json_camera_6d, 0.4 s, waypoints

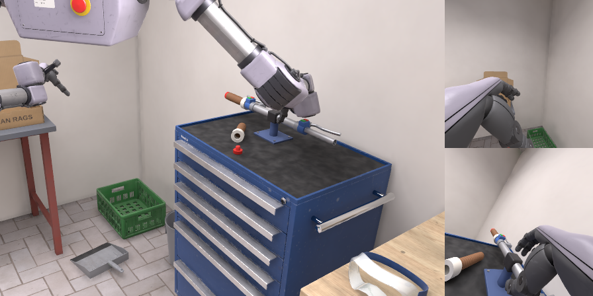R 201 -127 1562, -24 50 83, 3 -85 52, 55, tips 15 12 124, 24 82 125, 5 82 126, -14 82 122, -36 83 109. L -575 -229 1551, 32 37 87, 59 64 -49, 96, tips 15 12 123, 26 -105 124, 5 -106 125, -16 -106 122, -40 -102 103. Base. Camera 638, 5 -91 -40
{"right": {"position": [0.201, -0.127, 1.562], "rotation": [-0.969, -0.151, -0.194, 0.029, -0.854, 0.519], "gripper": 0.055, "thumb": [0.015, 0.012, 0.124], "index": [0.024, 0.082, 0.125], "middle": [0.005, 0.082, 0.126], "ring": [-0.014, 0.082, 0.122], "little": [-0.036, 0.083, 0.109]}, "left": {"position": [-0.575, -0.229, 1.551], "rotation": [0.740, -0.673, 0.010, 0.590, 0.641, -0.491], "gripper": 0.096, "thumb": [0.015, 0.012, 0.123], "index": [0.026, -0.105, 0.124], "middle": [0.005, -0.106, 0.125], "ring": [-0.016, -0.106, 0.122], "little": [-0.040, -0.102, 0.103]}, "base": [0.000, 0.000, 0.000]}

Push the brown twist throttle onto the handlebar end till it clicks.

{"right": {"position": [0.141, -0.132, 1.593], "rotation": [-0.851, 0.381, -0.362, -0.502, -0.794, 0.343], "gripper": 0.056, "thumb": [0.015, 0.012, 0.124], "index": [0.024, 0.082, 0.125], "middle": [0.005, 0.083, 0.126], "ring": [-0.014, 0.082, 0.122], "little": [-0.036, 0.083, 0.109]}, "left": {"position": [-0.576, -0.229, 1.551], "rotation": [0.742, -0.670, 0.021, 0.590, 0.638, -0.495], "gripper": 0.096, "thumb": [0.015, 0.012, 0.123], "index": [0.026, -0.105, 0.124], "middle": [0.005, -0.106, 0.125], "ring": [-0.016, -0.106, 0.122], "little": [-0.040, -0.102, 0.103]}, "base": [0.000, 0.000, 0.000]}
